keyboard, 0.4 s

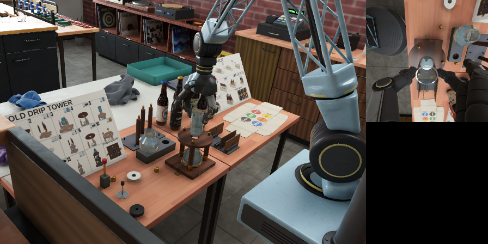R 112 537 1095, 0 100 0, -75 0 66, 45, tips 0 -36 175, 30 95 176, 0 33 178, -30 95 176. Base. Camera 772, 5 46 89, 99 -10 0

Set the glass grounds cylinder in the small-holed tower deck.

> a1 f10 x15
